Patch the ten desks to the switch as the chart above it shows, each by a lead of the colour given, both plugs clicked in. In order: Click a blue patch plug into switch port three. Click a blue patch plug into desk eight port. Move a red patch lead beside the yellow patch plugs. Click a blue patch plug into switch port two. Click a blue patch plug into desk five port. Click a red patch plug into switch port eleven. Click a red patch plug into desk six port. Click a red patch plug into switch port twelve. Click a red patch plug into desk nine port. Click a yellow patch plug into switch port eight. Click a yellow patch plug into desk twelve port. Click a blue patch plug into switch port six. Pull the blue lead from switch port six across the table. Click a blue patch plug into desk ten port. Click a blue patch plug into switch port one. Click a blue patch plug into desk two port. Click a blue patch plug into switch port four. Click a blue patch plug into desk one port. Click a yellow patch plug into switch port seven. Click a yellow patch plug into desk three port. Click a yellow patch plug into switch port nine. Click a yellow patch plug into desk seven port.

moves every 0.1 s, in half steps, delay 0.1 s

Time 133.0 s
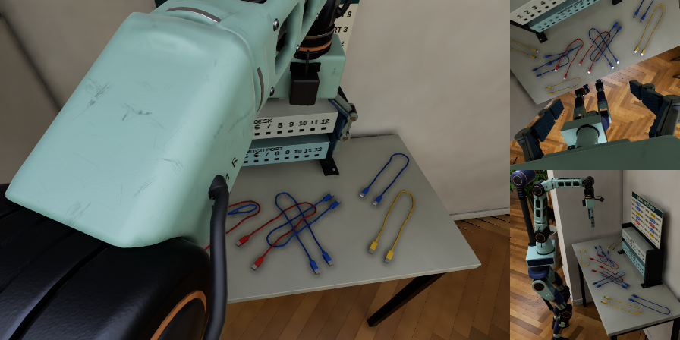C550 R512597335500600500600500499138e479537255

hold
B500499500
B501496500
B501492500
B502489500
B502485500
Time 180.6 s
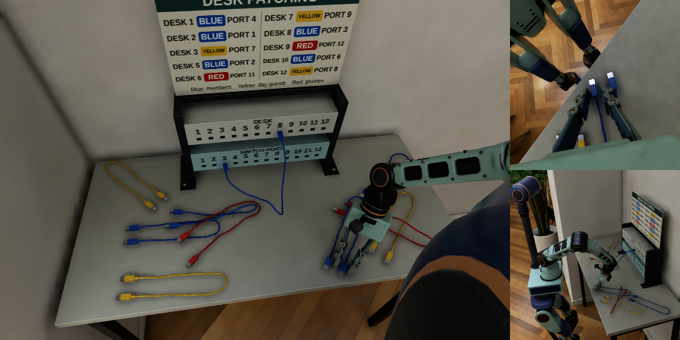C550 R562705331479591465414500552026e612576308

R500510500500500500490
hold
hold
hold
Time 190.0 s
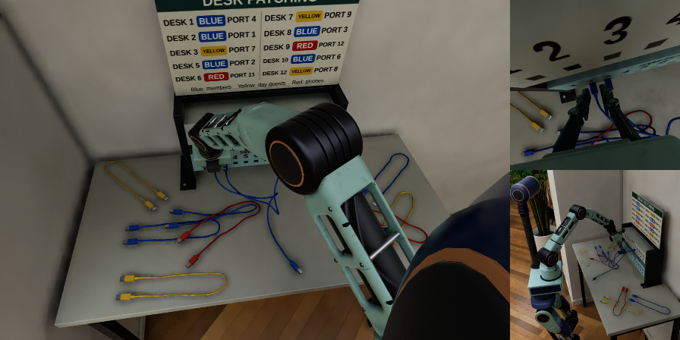C550 R469686399495592539599500513024e516572312

R507458469500516500500
R515464462500528500500
R517474461498534501503
R519480461498538501503
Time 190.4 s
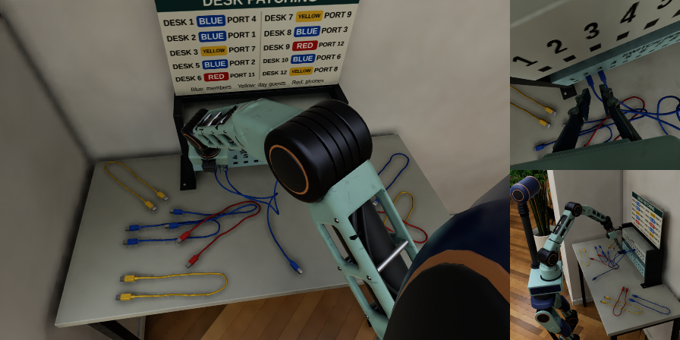C550 R471678391502592539600500495025e514566304

R521486460498538499500
R521492460498538499500
R521494460498538501500
R521494460498538501500
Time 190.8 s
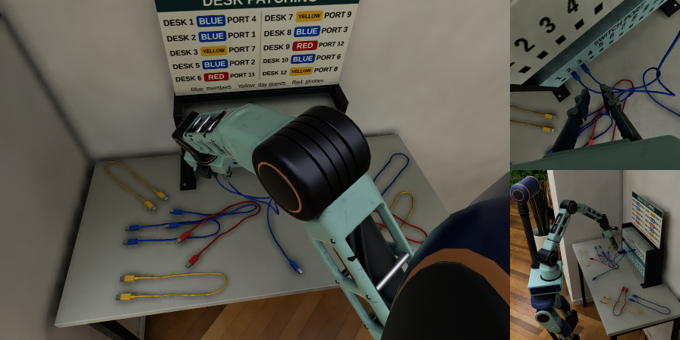C550 R476675384511592537595500469027e511563299

R524494461498536499500
R524496461498536499500
R526496461498538501500
R524496461498538501500
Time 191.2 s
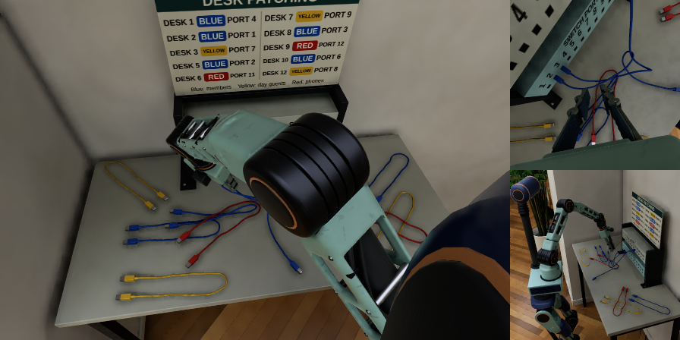C550 R482674374522593530581500441027e509561292

R524496463498538501500
R526496463498538501500
R526496463498538501500e504492493
R526494463498536501500
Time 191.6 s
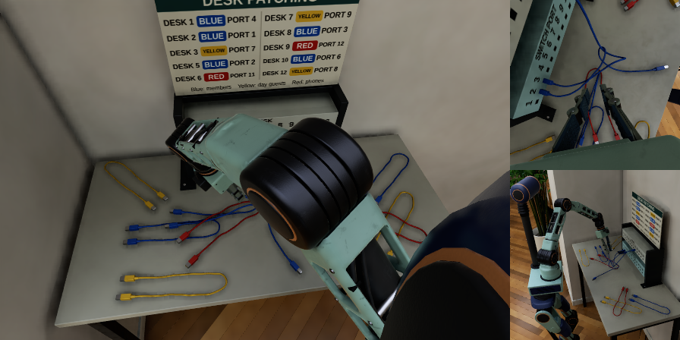C550 R487673366528593522560501420027e509559289

R528494462498538501500
R528496462498538501500
R527496466498536501500
R529498466498538501500
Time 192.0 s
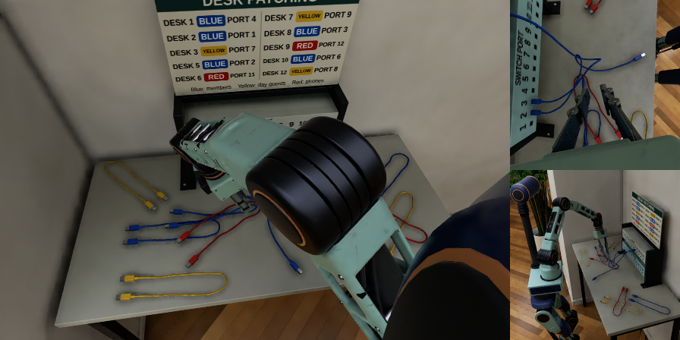C550 R494672357533594513535500406027e510557287

R531498465498538501500
R531502465498536501500
R532506467498538501500
R532512469498538501500
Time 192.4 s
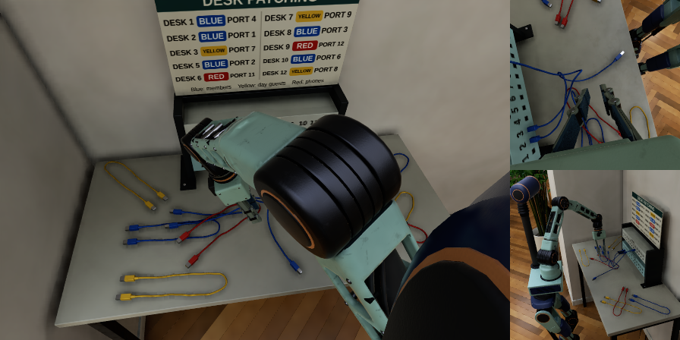C550 R500672351534594504510500401027e512556286

R535518470501538502500
R535522472501536502500
R537524472500538500500
R538526474500538500500
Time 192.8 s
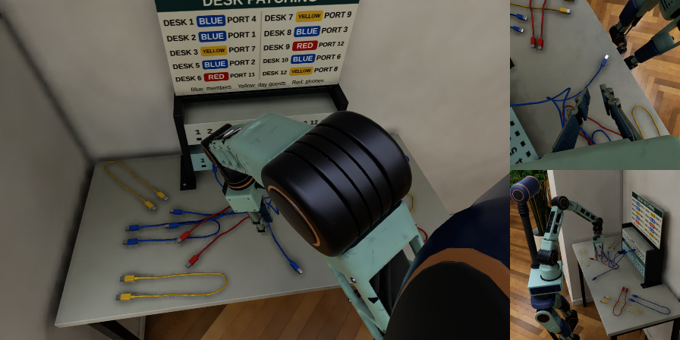C550 R509677343532594493477500403027e513555286

R538528474499536502500
R540526475499536502500
R541526477501538502500
R540528475500538500500
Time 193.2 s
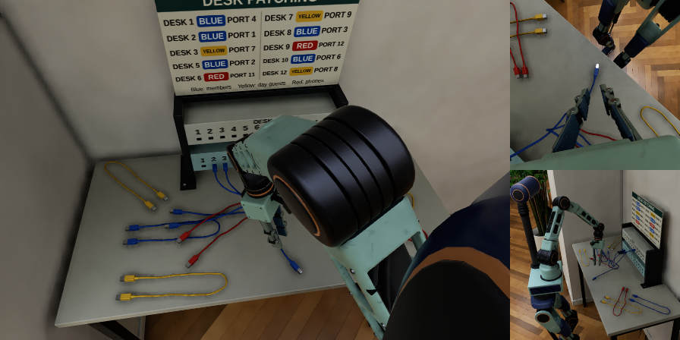C550 R516682339528595485454500411027e514555288

R539528476500536500500
R533528479501532502500
R527530485501526502500
R520534490500518500500
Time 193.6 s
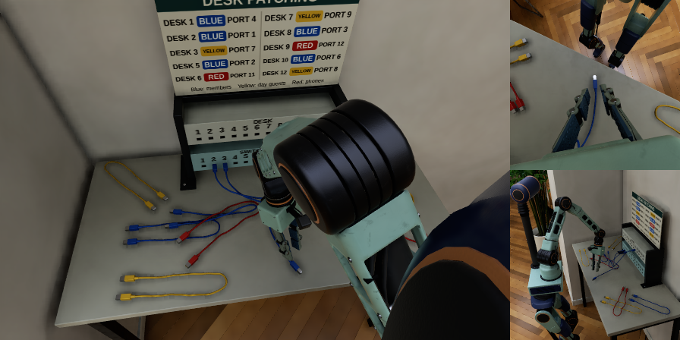C550 R524688334523595479432500427027e516555291

R510528493500510500500
hold
R500502500
hold
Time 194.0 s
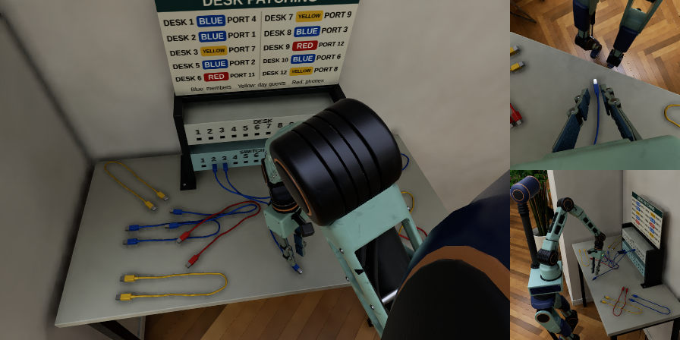C550 R526693332521595477427500431027e515558294

hold
R498508501491504492500
R498516501482506482500
R497524503477506480500
R497526503476506478500
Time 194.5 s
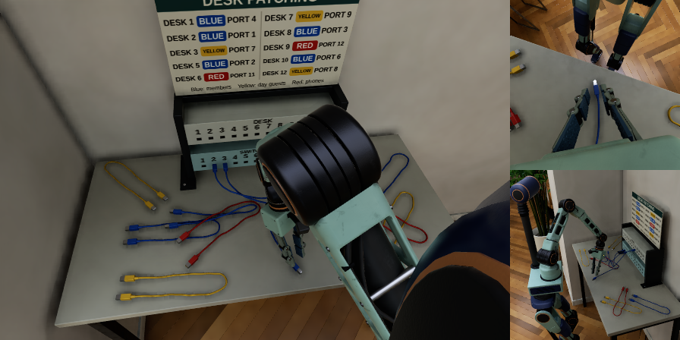C550 R526695333526592470426500433027e511563297

R499526502475506479500
R497526503475506480500
R499526502481506485500
R500526500488504489500
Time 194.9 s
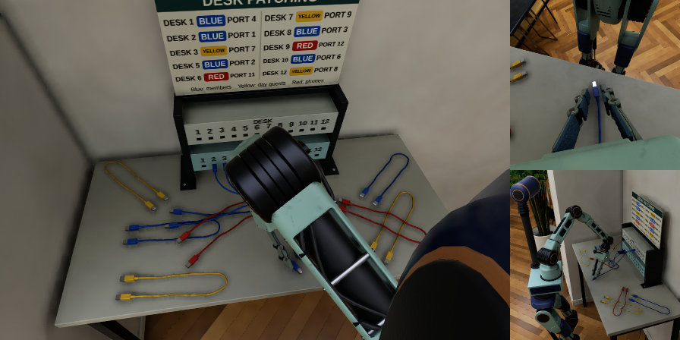C550 R525701333540578451422500437027e501583309

R500522500494502495500
R500518500
hold
R500508500501500502490
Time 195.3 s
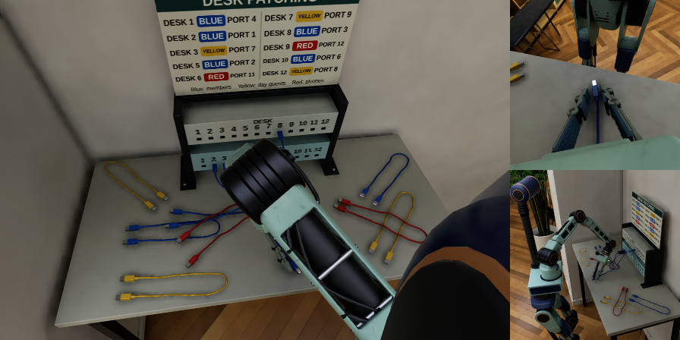C550 R525705333542574447421500438027e500588312

R500508500500500500490
R500508500502500499490
R498508499501500502490
R500506500501500502491
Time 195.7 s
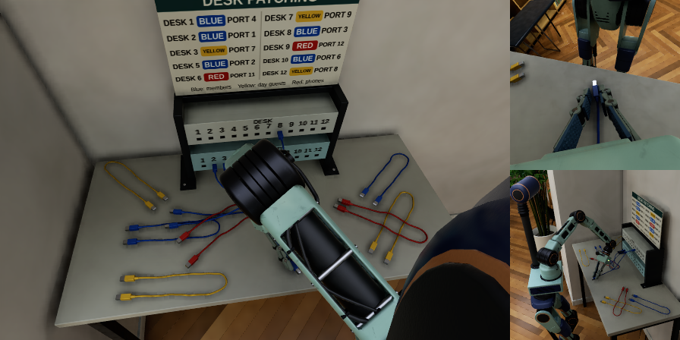C550 R525705333542574447421501438017e500588311

R501506502501500502486
hold
hold
hold
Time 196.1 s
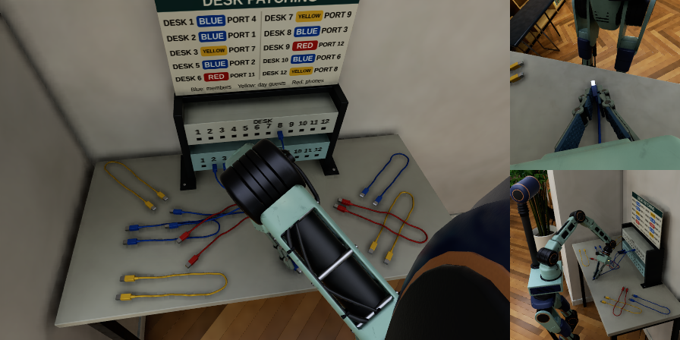C550 R525705333542574447421500438011e501588312

hold
R498480501501498502500
R498452499501496502500
R495432497496486507500
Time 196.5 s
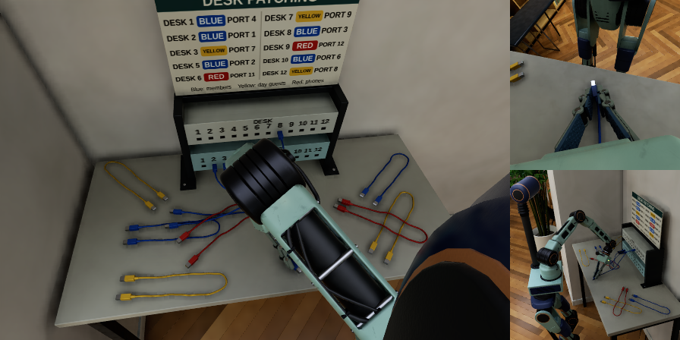C550 R525704334542574447422499438011e501587311

R491430497491474511500
R486440496487468512500
R484452495485468513500
R484462496485468513500
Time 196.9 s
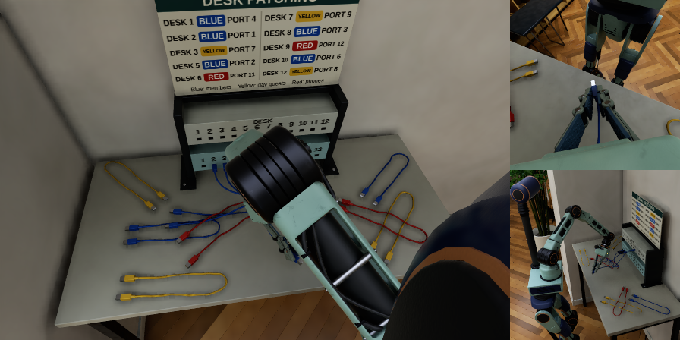C550 R523688333545575451436488424011e504574304

R482468497485468511500
R479472500482468510500
R478474503482466510500
R479476506482468510500
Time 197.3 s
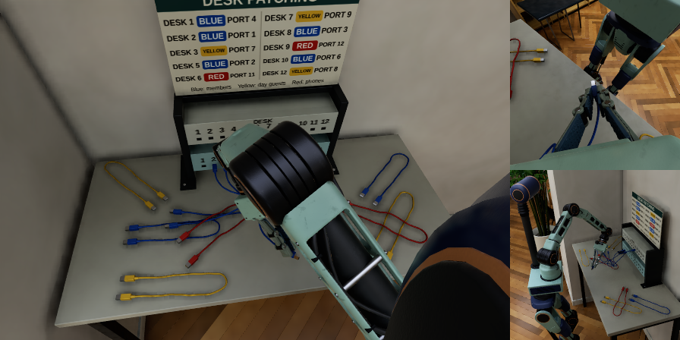C550 R518681332551573454458473413011e505572302

R476476510481468508500
R477480513481468506500
R479480519482468503500
R480480523482468503500
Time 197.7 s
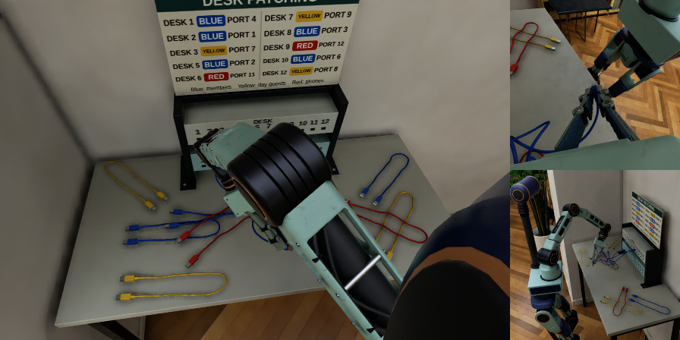C550 R514676334557570457480461410011e504573302

R479482527480468504500
R480486529480468502500
R482486531481468500500
R482488529480468498500
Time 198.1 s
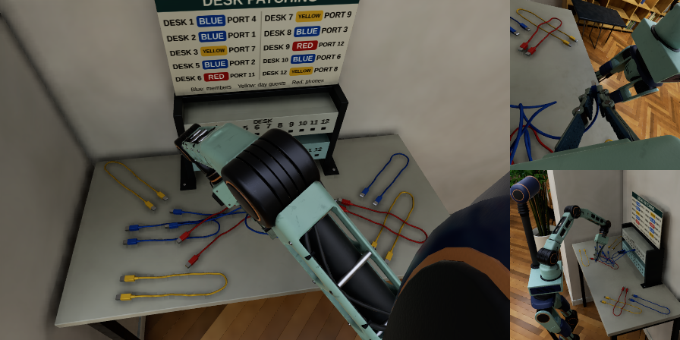C550 R509672341566565462505446416011e501579305

R482488531480468498500
R485488532482468495500
R485488532484466495500
R484490530483466493500
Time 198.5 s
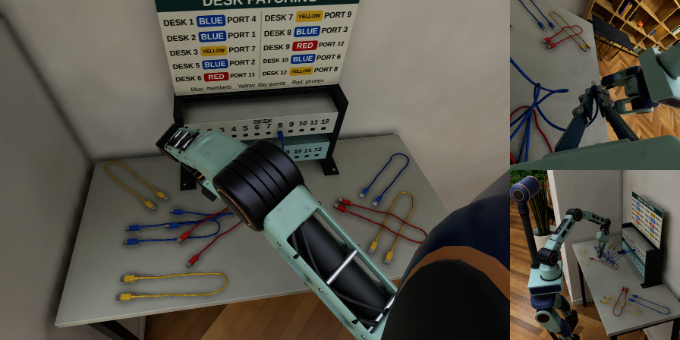C550 R505669348576558471523434429011e497586307

R484490530483468493500
R485492532483468491500
R487492531483468491500
R487492531484468488500
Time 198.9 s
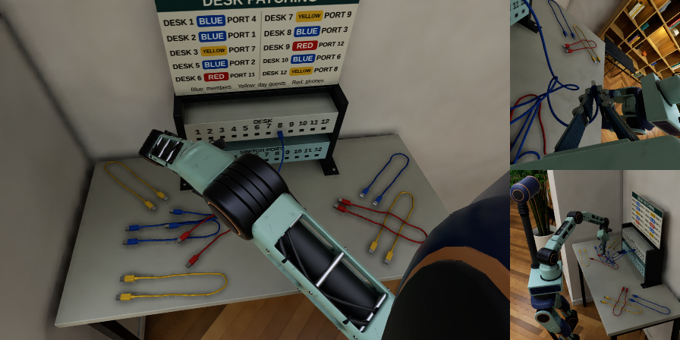C550 R501667355585550484535423446011e494593307

R487490531486466488500
R487492531488466487500
R487492531488468487500
R487492531487468485500
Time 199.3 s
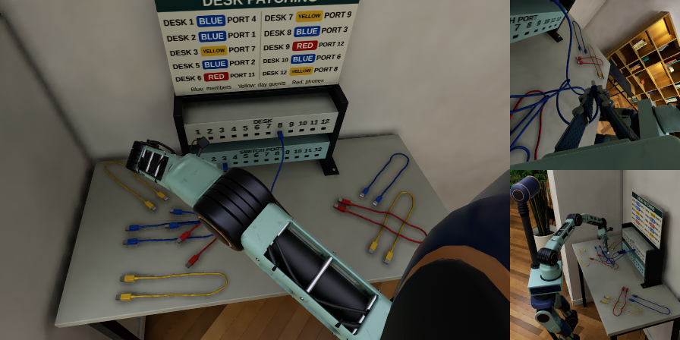C550 R498665362591541501538415464011e490598305

R486492529489466485500
R488492529491466484500
R489492531491466484500
R489494533493466483500
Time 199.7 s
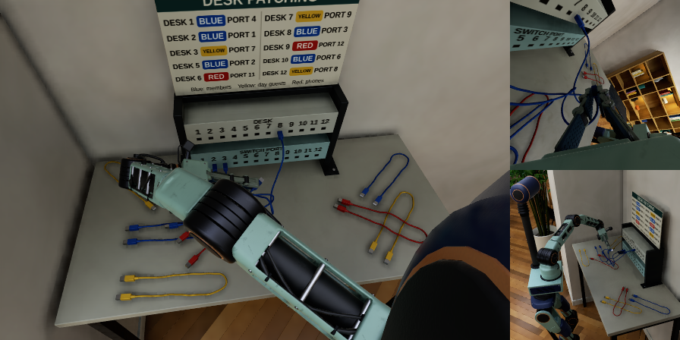C550 R496663368593532518535409479011e487599302

R489494531493468483500
R490494530494468481500
R490494530497466482500
R490494530497466482500
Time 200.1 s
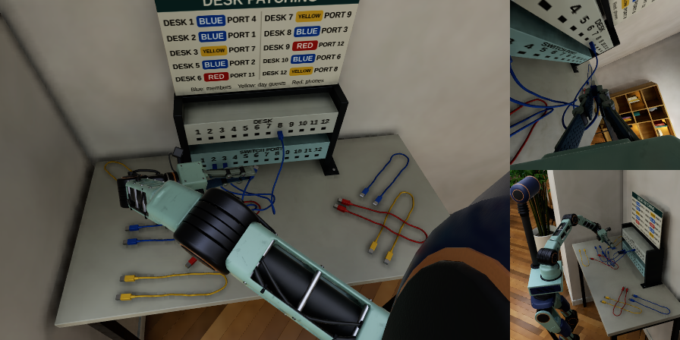C550 R493662376589519542524403493011e484598296

R490494530497466482500
R491498532499468482500e498488486
R491500532500468481500
R492502536501470483500
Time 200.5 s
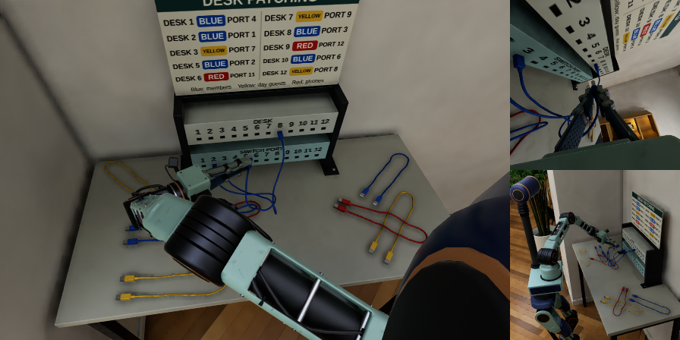C550 R491661382579510561513401500011e484596293

R493502538502472485500
R493504540501480489500
R495506537500488494500
R496504528
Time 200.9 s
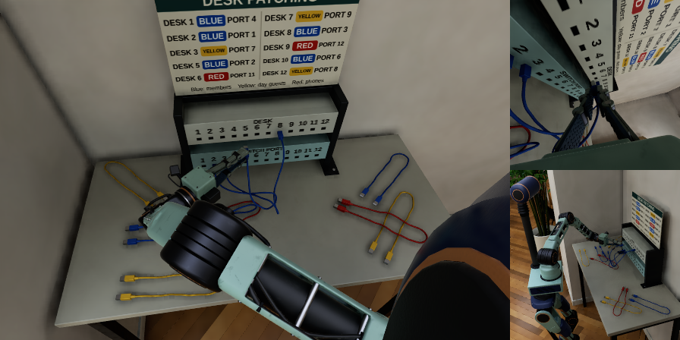C550 R490662391565501576501400500011e483597293

R500500519
R502498512500498500500
R502500508
hold
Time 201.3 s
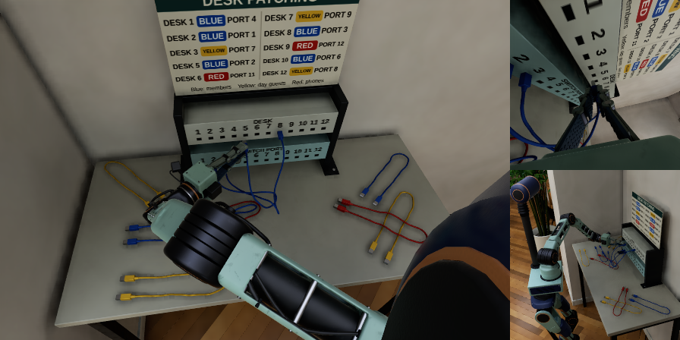C550 R489662395564500577500400500011e483598294

hold
hold
R500498506500502500500
R502496512
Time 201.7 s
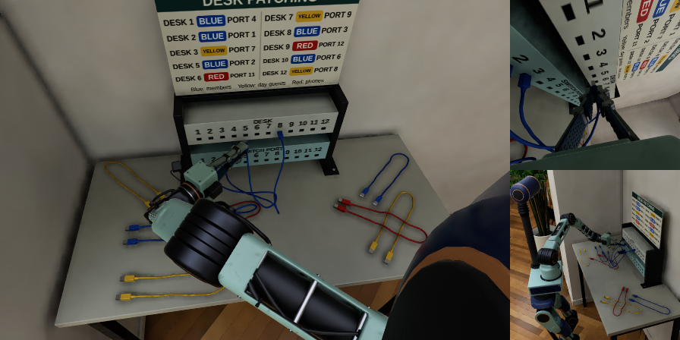C550 R489662396564500577500400500011e483598294

R503496516499504498500
R502496514
R502498512
R501498510
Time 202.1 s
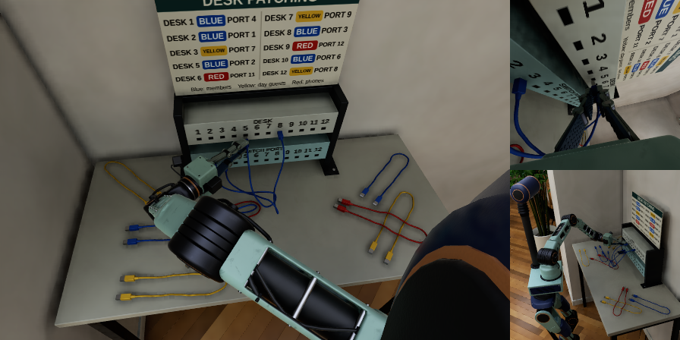C550 R490661399565500576499400500011e484600296

R502498508
R502498508
R500500508
R500500508
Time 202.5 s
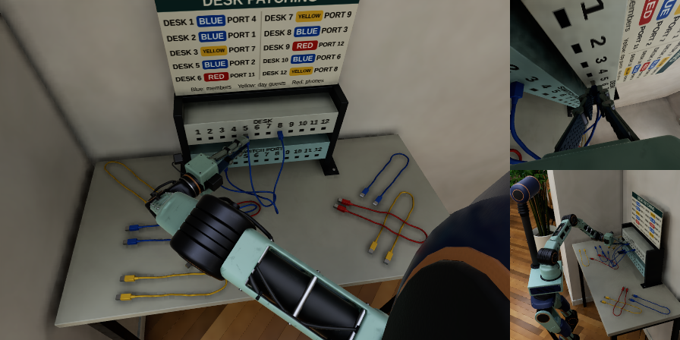C550 R490661401565500576499400500011e484600297

R501500510
R501500510
R500500508
hold
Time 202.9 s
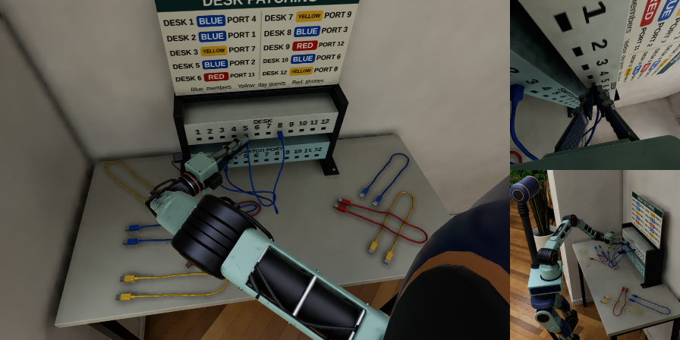C550 R490661402565500576499400500011e484601298

hold
R500500506
R499500509
R498500515
R498500521
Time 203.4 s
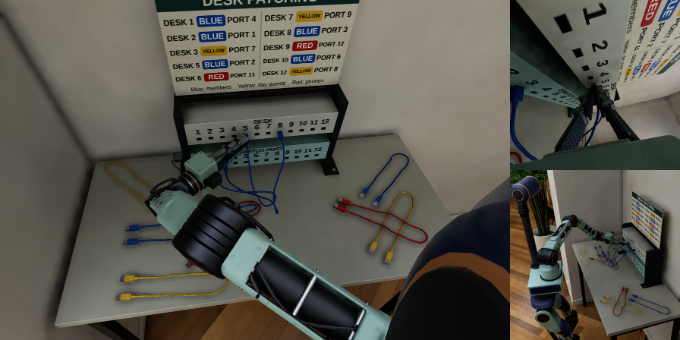C550 R490661402566500575499400500011e484602299

R498500528
R499500530
R497500526
R499500523
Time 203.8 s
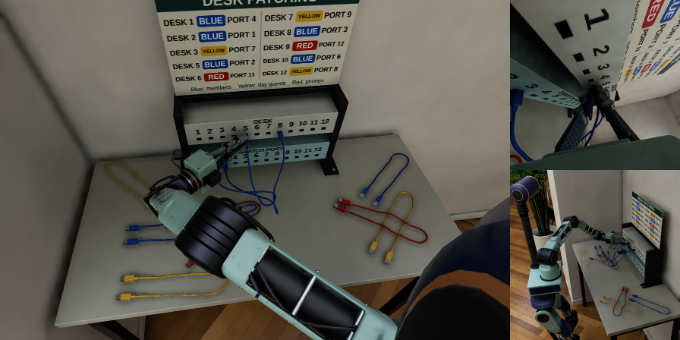C550 R489661403567500574499400500011e484604300

R498500515
R500500508
R501500502
R502500499
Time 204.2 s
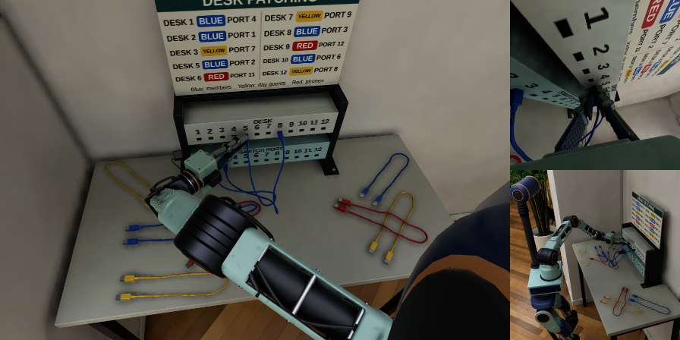C550 R490661403566500575499400500011e484603299

hold
hold
R501500498
R501500496
R500500494
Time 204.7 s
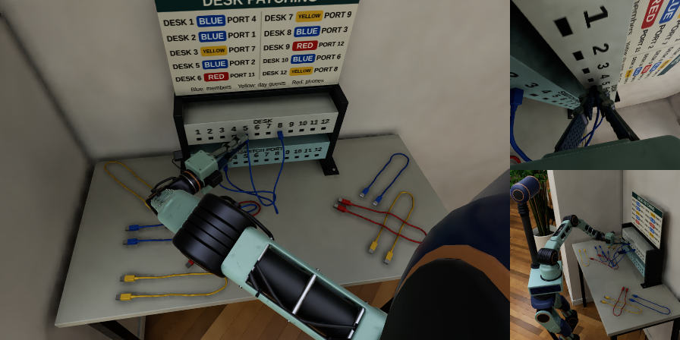C550 R490661403565500576499400500011e484602298

hold
hold
R500500494500502500513
hold
hold
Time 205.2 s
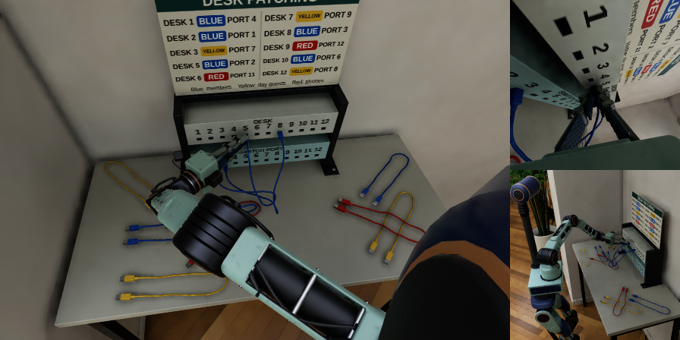C550 R490661403565500576499400500017e484602298

hold
R493500492498500501500
R479500473496496501500
R470500463490488503500
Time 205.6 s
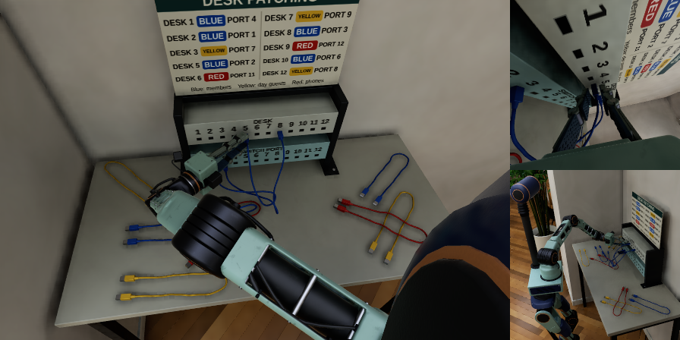C550 R489661402565500576499400501024e484601298

R472500465483482507500
R478500469476478510503
R481502472473476508500
R484504474471478509500
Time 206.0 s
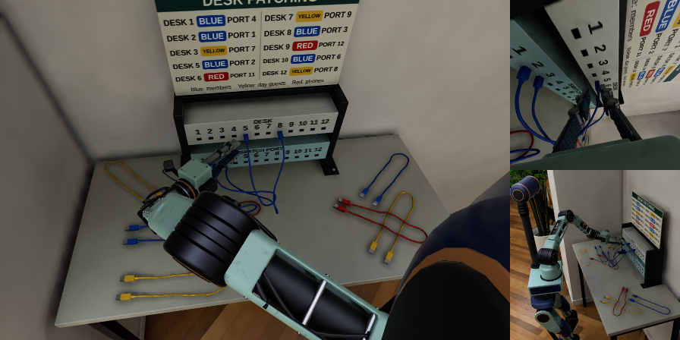C550 R483661394555513583503401513025e486589291

R484504476472478511500
R485504479472480511500
R485504479470480511500
R484504482470482511500
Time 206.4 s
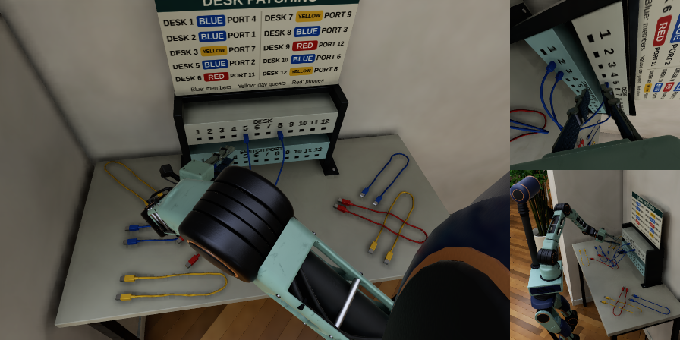C550 R480662389538534586506406535027e494572287

R486504481470482511500
R486508481468482510500
R486508481468482510500
R486508483468482512500
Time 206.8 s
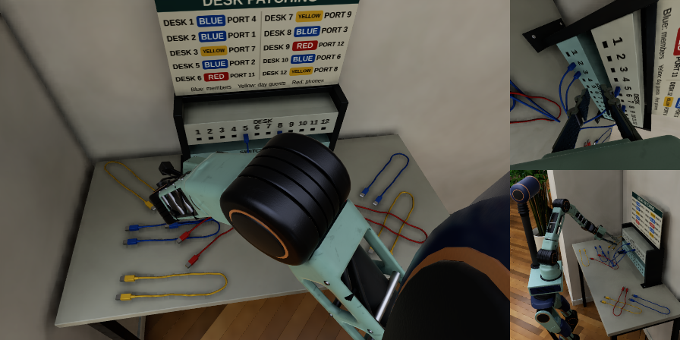C550 R476664384521558578506419559027e509559287

R486508483468484512500
R486510483468484512500
R485510484468482512500
R485510484468482512500
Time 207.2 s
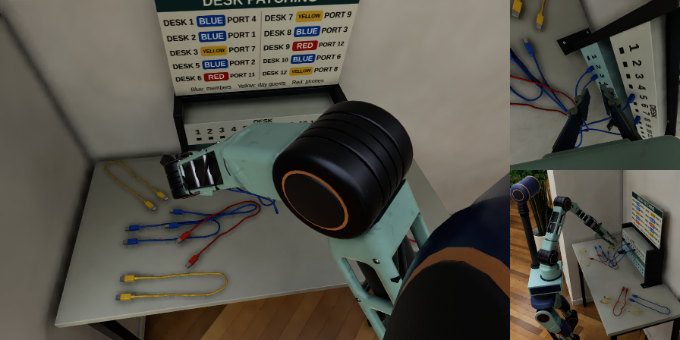C550 R473666380506577564504436577027e520554292

R485512484470482511500
R485514484471482513500
R485514484469482514500
R485514484468480512500
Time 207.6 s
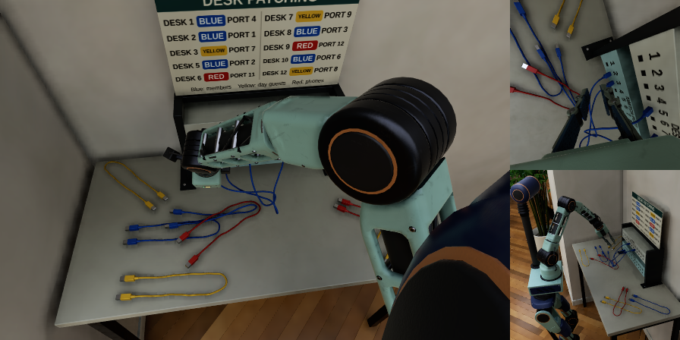C550 R469668376491589544497455589027e531553300

R485516484471480513500
R484518482471480513500
R483520480471478513500
R481520481472476513500
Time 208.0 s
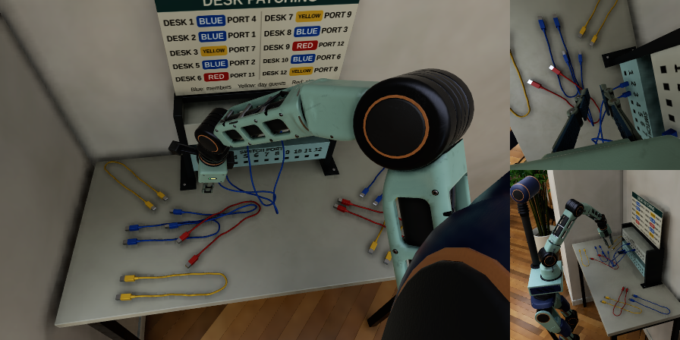C550 R465671372477595521486475596027e542559313

R481520481476474511500
R479520479476472511500
R478522477478470511500
R479522479482468510500
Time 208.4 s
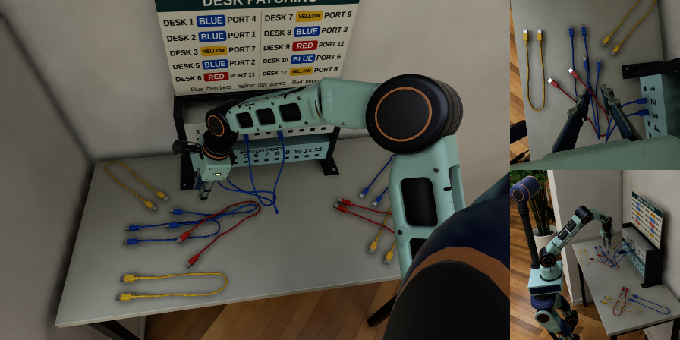C550 R462675368468595501471489595027e548567322

R476522478484468509500
R476524478488468508500
R476526476492466507500
R476526476493464504500
